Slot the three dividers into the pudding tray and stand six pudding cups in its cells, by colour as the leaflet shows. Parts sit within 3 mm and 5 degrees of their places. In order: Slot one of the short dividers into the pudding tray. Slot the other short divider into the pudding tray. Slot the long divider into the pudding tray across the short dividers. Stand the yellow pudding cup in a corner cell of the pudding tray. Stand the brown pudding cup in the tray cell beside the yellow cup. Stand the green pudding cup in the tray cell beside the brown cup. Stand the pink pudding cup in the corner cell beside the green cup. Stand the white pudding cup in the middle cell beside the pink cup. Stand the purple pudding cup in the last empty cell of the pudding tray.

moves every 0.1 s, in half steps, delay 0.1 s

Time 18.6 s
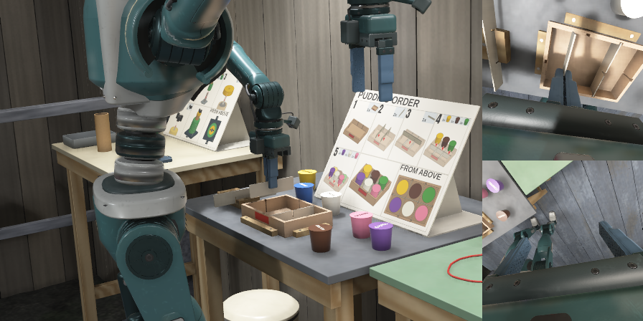C513 R555553573500600500521500402110e504493519 L518625707499600501550501414001e486538767

L507512487
hold
hold
L500500500
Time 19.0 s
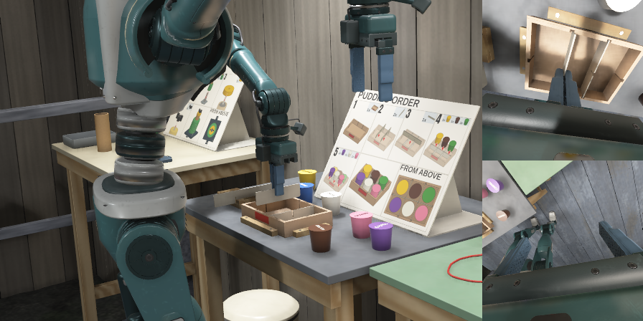C513 R555553573500600500521500402110e504493519 L520628703500600500550501414001e491541764

L500502500
L500506500
L500508500
L500510500
L500512500
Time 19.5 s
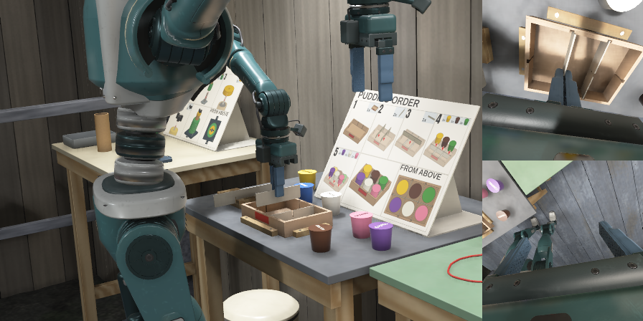C513 R555553573500600500521500402110e504493519 L520629703500600500550500414001e491541764

L500512500
L500510500
L500510500
L500510498
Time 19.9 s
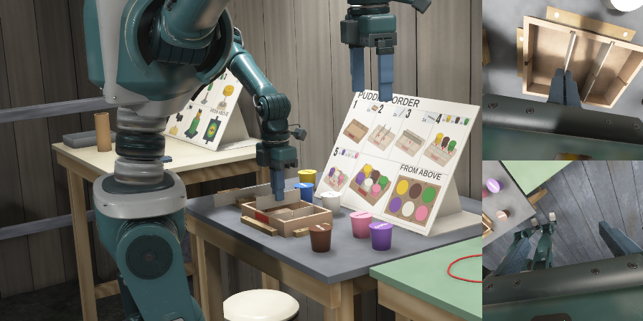C513 R555553573500600500521500402110e504493519 L520631703500600500550501414001e492543763

L500510498
L500510500
L500512502
L500512500
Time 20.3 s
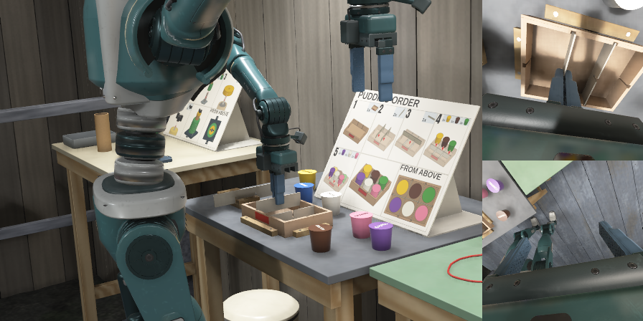C513 R555553573500600500521500402110e504493519 L520633703500600500550500414001e492544763

L500510500
L500510500
L500510500
L500510500
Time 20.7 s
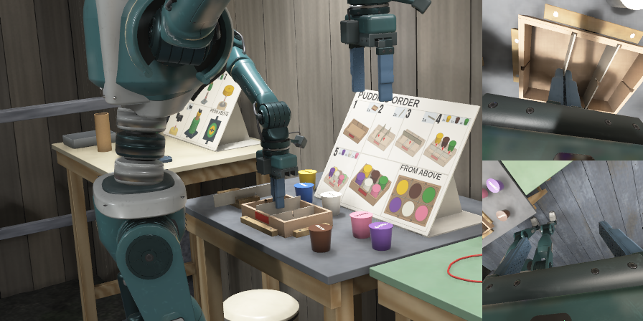C513 R555553573500600500521500402110e504493519 L520636703500600500550501414001e492545762

L500510500
L500510500
L500506500
hold
